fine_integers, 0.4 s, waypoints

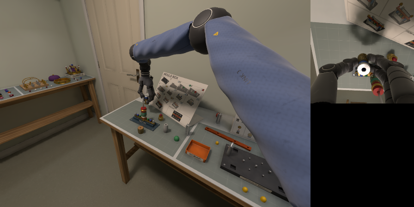R 944 95 970, -1 0 -100, -55 -84 1, 21, tips 0 -23 176, 15 22 178, -15 21 178. Base. Head 2 28. Camera 149 2 1365, 88 3 -47, 3 -100 0
94433,9480,97033,30043,-8982,-141,2134,0,-2251,17576,1517,2155,17775,-1517,2112,17755,0,0,0,340,4876

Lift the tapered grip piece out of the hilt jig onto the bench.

94401,9483,91563,30077,-8983,-115,667,0,-1279,17247,1517,1307,17471,-1517,1326,17518,12,2,-1,343,4874
